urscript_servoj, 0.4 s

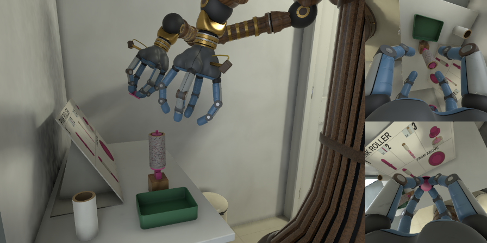R joints 24 77 -88 93 53 -72 -142, 828 42 298, 49 18 -86, -70 -51 -50, 23, tips 0 -21 178, 21 0 177, 0 22 178, -22 0 178. L joints 59 100 -109 119 73 -61 -43, 666 303 266, 29 1 -96, 30 95 10, 83, tips 0 53 179, 49 0 179, 0 -49 179, -49 0 179. Torso joints 500. Camera 698 944 394, -4 -97 -23, -100 4 0
servoj([0.4173, 1.3488, -1.5299, 1.6271, 0.9278, -1.2650, -2.4770]) # right
rq_move(224) # right
set_thumb([0.000, -0.021, 0.178]) # right
set_index([0.021, 0.000, 0.177]) # right
set_middle([0.000, 0.022, 0.178]) # right
set_ring([-0.022, 0.000, 0.178]) # right
servoj([1.0358, 1.7476, -1.9074, 2.0796, 1.2672, -1.0614, -0.7465]) # left
rq_move(147) # left
set_thumb([0.000, 0.053, 0.179]) # left
set_index([0.049, 0.000, 0.179]) # left
set_middle([0.000, -0.049, 0.179]) # left
set_ring([-0.049, 0.000, 0.179]) # left
set_torso([0.500])

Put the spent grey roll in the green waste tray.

servoj([0.4167, 1.3448, -1.5331, 1.6243, 0.9240, -1.2611, -2.4774]) # right
rq_move(244) # right
set_thumb([0.000, -0.012, 0.173]) # right
set_index([0.011, 0.000, 0.172]) # right
set_middle([-0.001, 0.008, 0.171]) # right
set_ring([-0.009, 0.000, 0.171]) # right
servoj([0.9285, 1.8185, -2.0020, 2.0300, 1.2098, -0.9355, -1.4808]) # left
rq_move(161) # left
set_thumb([0.000, 0.049, 0.178]) # left
set_torso([0.503])
